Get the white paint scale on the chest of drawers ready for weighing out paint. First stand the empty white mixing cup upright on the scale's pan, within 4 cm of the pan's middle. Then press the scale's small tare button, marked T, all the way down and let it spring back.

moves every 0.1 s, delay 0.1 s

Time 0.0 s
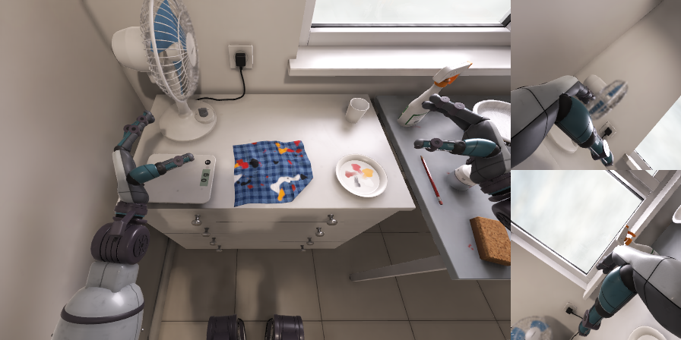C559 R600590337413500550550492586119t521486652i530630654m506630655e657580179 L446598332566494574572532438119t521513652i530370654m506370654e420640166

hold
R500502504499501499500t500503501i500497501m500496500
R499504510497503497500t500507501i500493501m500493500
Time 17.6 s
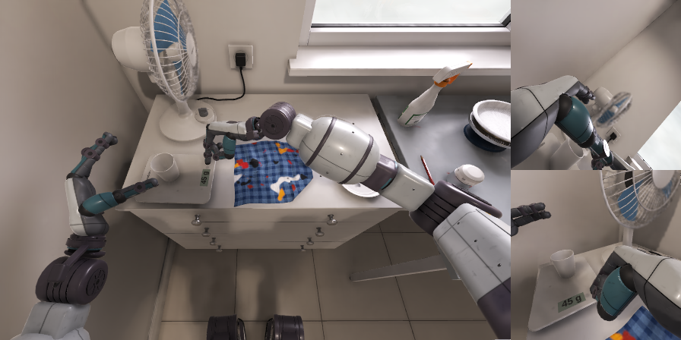C559 R463636341452578461426487566000t530555600i526557652m508555593e608611290 L429598314566494575572532438119t521513652i530370654m506370654e405622146

R500493500
R502485501i500502500
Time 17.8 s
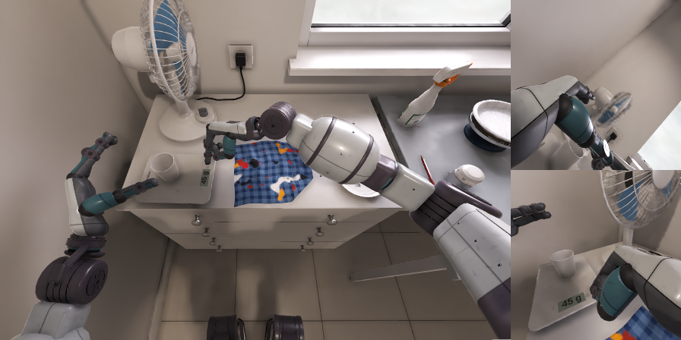C559 R463636341452578461426487566000t530555600i526558653m508555593e608611290 L429598314566494575572532438119t521513652i530370654m506370654e405622146

R507477505i500501500
R513470510
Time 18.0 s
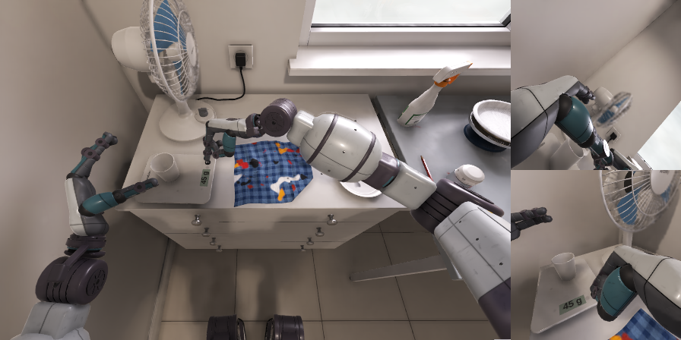C559 R463632342452578461426487566000t530554600i526560654m508555593e608610291 L429598314566494575572532438119t521513652i530370654m506370654e405622146

R517461514i500501500
R519455516
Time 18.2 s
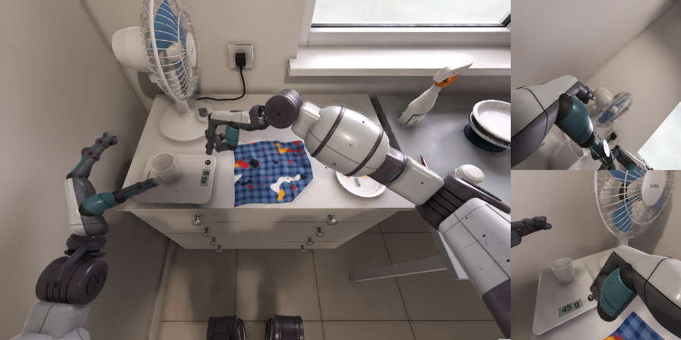C559 R467626344452578461426487566000t530554600i526559654m508555593e610608292 L429598314566494575572532439119t521513652i530370654m506370654e405622146

R520455516e512476512
R518460514e511477511
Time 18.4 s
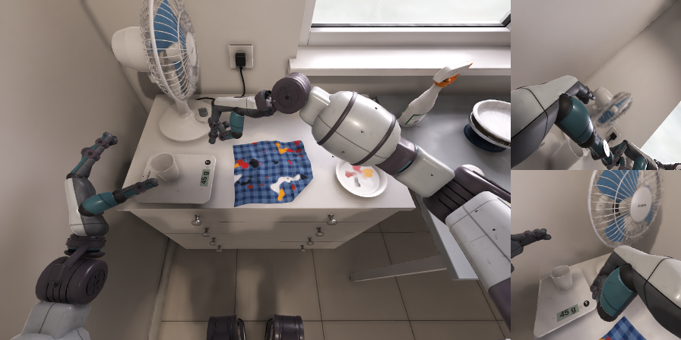C559 R470616347452578461426487566000t530554600i526560654m508555593e612604295 L429598314566494575572532439119t521513652i530370654m506370654e405622146

R514468511
R509480507
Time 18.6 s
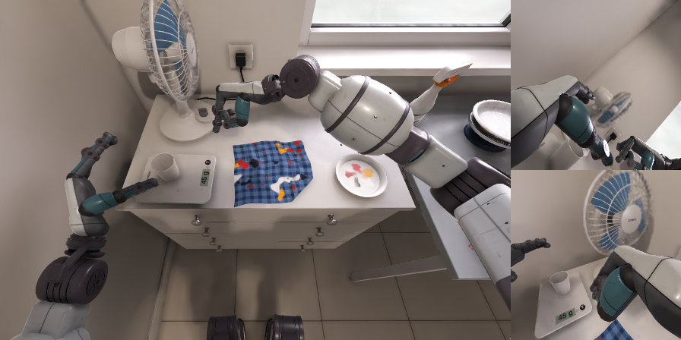C559 R474608350452578461426487566000t530554600i526560654m508555593e614599297 L429598314566494575572532439119t521513652i530370654m506370654e405622146

R504491504
R501497501
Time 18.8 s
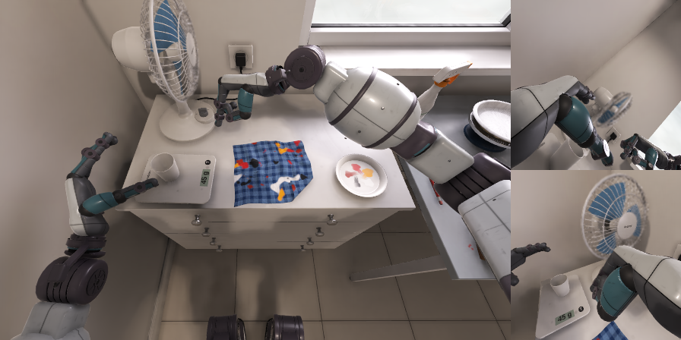C559 R476605352452578461426487566000t530554600i526560654m508555593e615596298 L429598314566494575572532438119t521513652i530370654m506370654e405622146

hold
hold
Rt500501501i499503501
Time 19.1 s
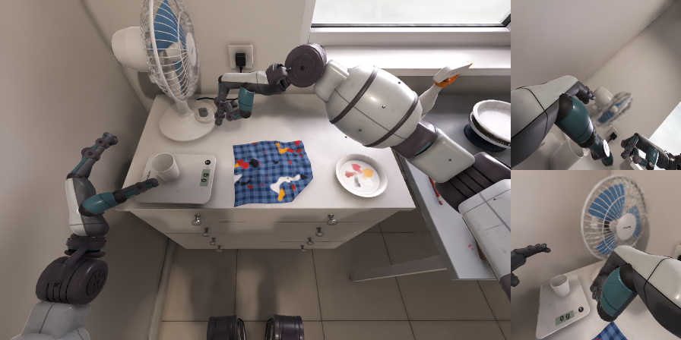C559 R476605352452578461426487566000t530554600i526560654m508555593e615596298 L429598314566494575572532438119t521513652i530370654m506370654e405622146

Rt499500514i499515504m500501509
Rt496484542i497540506m499507532
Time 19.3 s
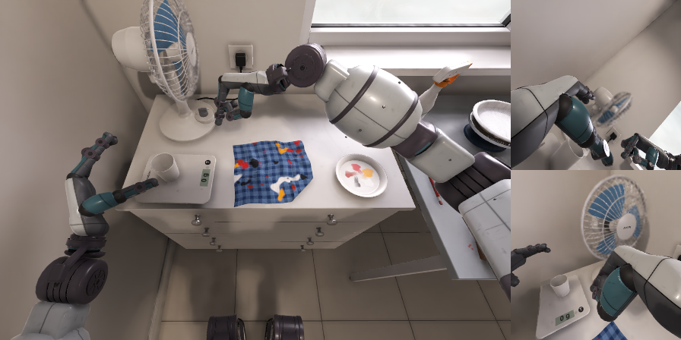C559 R476605352452578461426487566000t530554600i526561654m508554593e615596298 L429598314566494575572532438119t521513652i530370654m506370654e405622146

Rt493451552i499553502m498537555
Rt494437538i503549498m498564550
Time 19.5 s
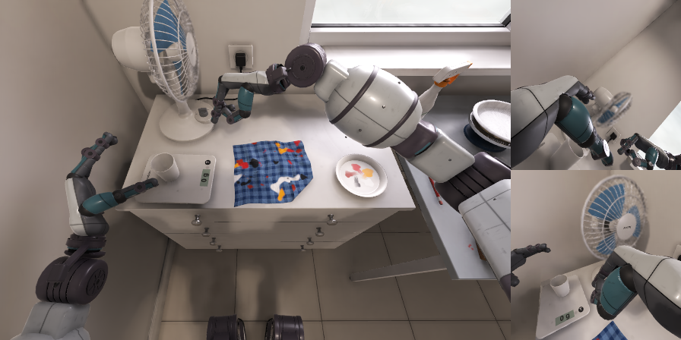C559 R476605352452578461426487566000t527549627i524584659m507556614e615596298 L429598314566494575572532438119t521513652i530370654m506370654e405622146

Rt496449514i503529497m501560529
Rt498473498i505517496m499535507
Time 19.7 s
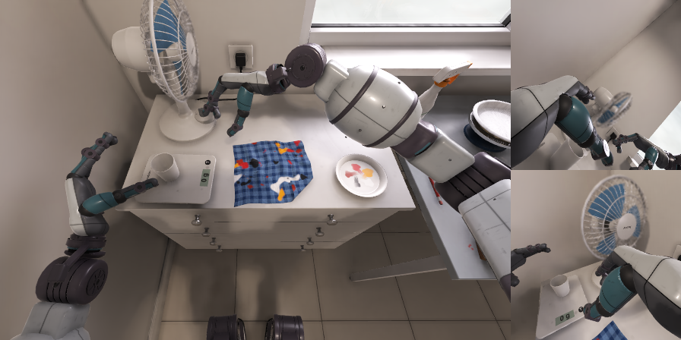C559 R476605352452578461426487566083t523504655i526616657m507599653e615596298 L429598314566494575572532438119t521513652i530370654m506370654e405622146

Rt499489497i503510497m499520500
hold
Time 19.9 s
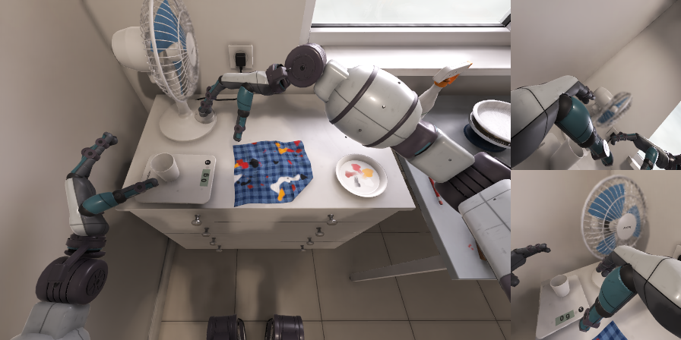C559 R476605352452578461426487566111t522490653i528625655m507620655e615596298 L429598314566494575572532438119t521513652i530370654m506370654e405622146

Rm499509500
hold
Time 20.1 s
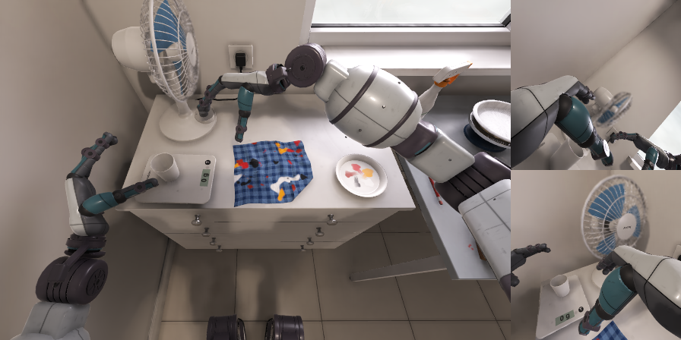C559 R476605352452578461426487566119t521487652i529629653m506628655e615596298 L429598314566494575572532438119t521513652i530370654m506370654e405622146

hold
hold
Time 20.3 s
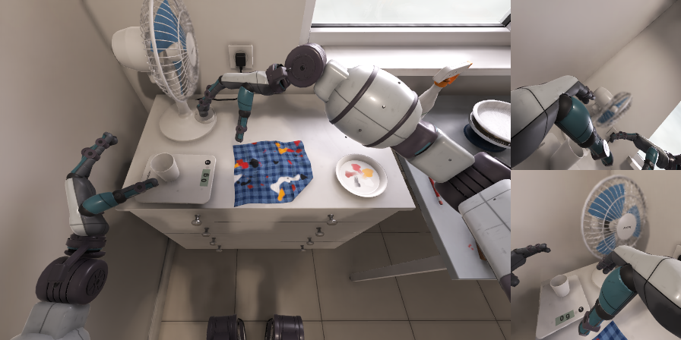C559 R476605352452578461426487566119t521486652i529630653m506630655e615596298 L429598314566494575572532438119t521513652i530370654m506370654e405622146

hold
hold
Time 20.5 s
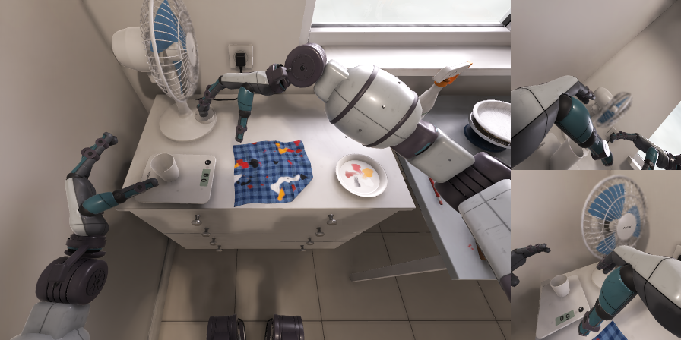C559 R476605352452578461426487566119t521486652i529630653m506630655e615596298 L429598314566494575572532438119t521513652i530370654m506370654e405622146

hold
hold
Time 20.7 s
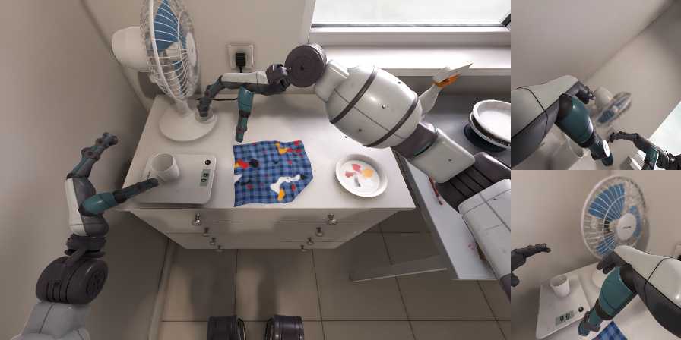C559 R476605352452578461426487566119t521486652i529630653m506630655e615596298 L429598314566494575572532438119t521513652i530370654m506370654e405622146

hold
hold
